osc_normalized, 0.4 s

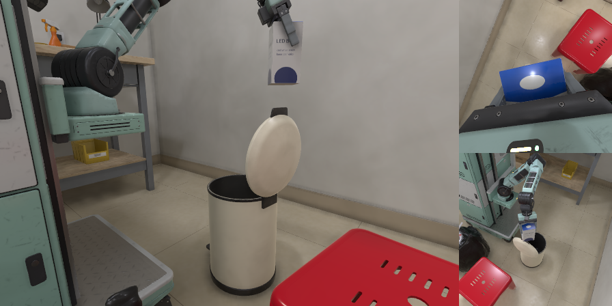R 613 -461 786, 27 -33 -91, -77 -64 0, 82. Camera -24 -794 647, 73 64 -23, 65 -76 -1

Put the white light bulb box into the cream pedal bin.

[0.055, 0.488, -0.270, 0.007, 0.015, 0.230, -0.41]
